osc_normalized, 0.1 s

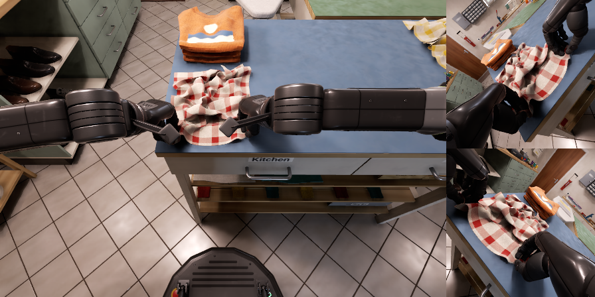R 439 -63 875, 4 2 -100, 95 30 5, 1, tips 16 43 122, 21 58 124, 4 59 124, -13 57 122, -28 59 109. L 425 134 875, 4 -1 -100, -95 31 -4, 1, tips 16 -42 121, 21 -57 124, 4 -60 124, -12 -57 122, -28 -59 110. Base. Head 0 52. Camera 116 0 1302, 54 0 -84, 0 -100 0

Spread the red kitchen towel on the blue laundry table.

[0.000, 0.000, 0.000, 0.000, 0.000, 0.000, 1.00, 0.000, 0.000, 0.000, -0.005, -0.010, -0.001, 0.000, 0.000, 0.000, 0.000, 0.000, 0.000, 0.000, 0.000, 0.000, 0.000, 0.000, 0.000, 0.000, 0.000, 0.000, 1.00, 0.000, -0.006, -0.001, 0.001, 0.008, -0.004, 0.000, 0.000, 0.000, 0.000, 0.000, 0.000, 0.006, 0.008, 0.000, 0.000, 0.000, 0.000, 0.000, 0.000]
